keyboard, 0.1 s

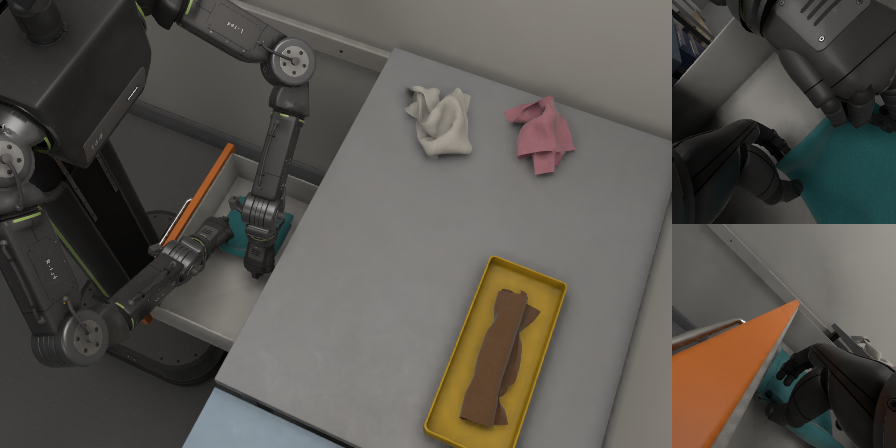R -278 1428 722, 10 97 21, 40 -23 89, 30, tips 13 18 105, 20 61 105, 6 61 105, -8 34 55, -18 33 50. L -172 1430 676, 17 91 38, 37 -42 83, 31, tips 13 -18 104, 19 -61 105, 5 -61 105, -8 -34 56, -18 -33 50. Base. Camera 2172, -1 88 47, 100 1 0

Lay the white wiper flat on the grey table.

R> a1 r1 s2 x1 L> a1 r1 s2 x1
